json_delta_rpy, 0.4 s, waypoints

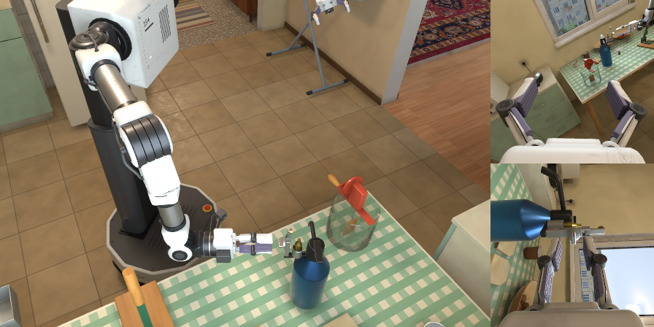R 627 -475 273, 95 30 1, 0 -1 100, 32. L 630 362 496, 40 -91 -7, -85 -34 -40, 96. Camera 758 -1080 1192, -21 67 -71, 95 30 0

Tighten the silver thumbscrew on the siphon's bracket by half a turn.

{"right": {"position": {"x": 23.7, "y": 6.2, "z": 2.1}, "rotation": {"roll": -0.1, "pitch": 0.3, "yaw": -0.7}, "grip": 0.19}, "left": {"position": {"x": 0.4, "y": 0.1, "z": -0.3}}}
